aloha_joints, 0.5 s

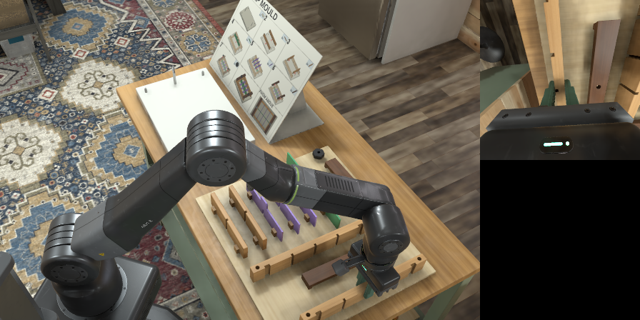R joints 70 53 59 -1 68 -24, 204 -623 45, -1 0 -100, 72 70 0, 18. Torso joints 348. Base. Camera -395 -523 1084, 63 20 -75, 30 -96 -1
[1.221, 0.918, 1.035, -0.018, 1.184, -0.412, 0.16, 0.348, 0.000, 0.000, 0.000]

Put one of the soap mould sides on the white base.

[1.168, 0.780, 0.995, -0.016, 1.360, -0.333, 0.00, 0.348, 0.000, 0.000, 0.000]
